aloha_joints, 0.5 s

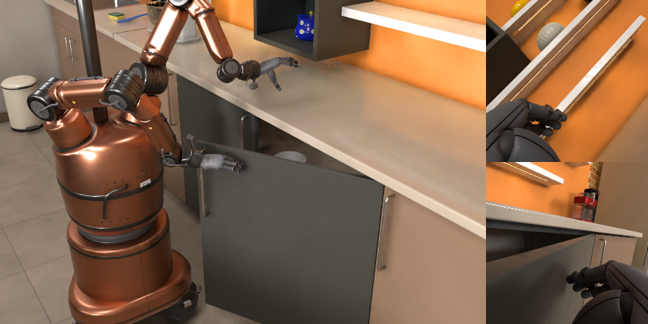R joints -30 80 10 107 -16 -58 20, 350 307 790, -8 76 -65, 86 38 34, 81, tips 13 -11 103, 18 89 104, 3 90 105, -11 90 102. L joints 14 7 -16 131 47 -74 -33, 356 551 1066, 19 72 -67, -16 -65 -75, 81, tips 13 11 103, 17 -89 104, 3 -90 105, -11 -90 102. Torso joints 62. Camera 1790 -591 1685, -74 49 -46, 56 83 -2
[0.239, 0.124, -0.283, 2.290, 0.815, -1.284, -0.578, 1.00, 0.013, 0.011, 0.103, 0.017, -0.089, 0.104, 0.003, -0.090, 0.105, -0.011, -0.090, 0.102, -0.521, 1.391, 0.180, 1.874, -0.274, -1.006, 0.346, 1.00, 0.013, -0.011, 0.103, 0.018, 0.089, 0.104, 0.003, 0.090, 0.105, -0.011, 0.090, 0.102, 0.062]

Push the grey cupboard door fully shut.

[0.239, 0.128, -0.283, 2.291, 0.813, -1.286, -0.574, 1.00, 0.013, 0.011, 0.103, 0.017, -0.090, 0.104, 0.003, -0.090, 0.105, -0.011, -0.090, 0.103, -0.769, 1.573, 0.198, 1.572, -0.170, -0.979, 0.215, 1.00, 0.013, -0.010, 0.103, 0.018, 0.089, 0.104, 0.003, 0.090, 0.105, -0.011, 0.090, 0.102, 0.064]
